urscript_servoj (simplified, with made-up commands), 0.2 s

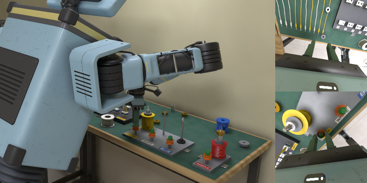R joints 125 27 -113 126 -96 70 -42, 361 -87 62, 0 0 -100, -63 -77 0, 27. L joints 132 82 -100 132 94 -92 50, 360 365 161, -1 0 -100, 0 -100 0, 39. Torso joints 395. Base. Camera -593 -968 605, 70 64 -30, 68 -73 3
right: servoj([2.1842, 0.4693, -1.9638, 2.1965, -1.6769, 1.2302, -0.7317])
right: rq_move(193)
left: servoj([2.2966, 1.4364, -1.7452, 2.3020, 1.6399, -1.6043, 0.8647])
left: rq_move(164)
set_torso([0.395])
set_base([0.000, 0.000, 0.0000])

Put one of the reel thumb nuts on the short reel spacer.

right: servoj([2.2068, 0.4761, -1.9419, 2.2064, -1.6426, 1.2465, -0.7368])
set_base([0.000, 0.000, 0.0001])
